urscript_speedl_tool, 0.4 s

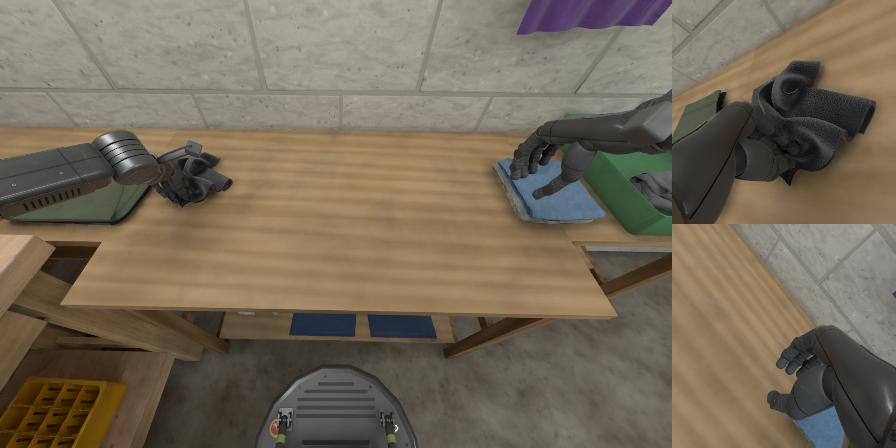R 317 287 293, 0 100 0, -29 0 96, 30, tips 15 24 125, 21 69 126, 4 69 126, -13 70 122, -27 72 109. L -392 471 440, -1 100 0, 44 0 -90, 0, tips 14 -40 125, 26 -49 125, 4 -51 126, -13 -47 122, -28 -49 109. Base. Head 0 46. Camera 1269, 0 81 59, 100 0 0

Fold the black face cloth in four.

speedl(in_tool([0.000, 0.000, 0.000, 0.00, 0.00, 0.00]), a=5) # right
rq_move(176) # right
set_thumb([0.000, 0.000, 0.000]) # right
set_index([0.000, 0.000, 0.000]) # right
set_middle([0.000, 0.000, 0.000]) # right
set_ring([0.000, 0.000, 0.000]) # right
set_little([0.000, 0.000, 0.000]) # right
speedl(in_tool([0.000, -0.005, 0.000, 0.00, 0.00, 0.00]), a=5) # left
rq_move(255) # left
set_thumb([0.000, 0.000, 0.000]) # left
set_index([0.000, 0.000, 0.000]) # left
set_middle([0.000, 0.000, 0.000]) # left
set_ring([0.000, 0.000, 0.000]) # left
set_little([0.000, 0.000, 0.000]) # left
set_base([0.000, 0.000, 0.000])
set_head([0.00, 0.00])
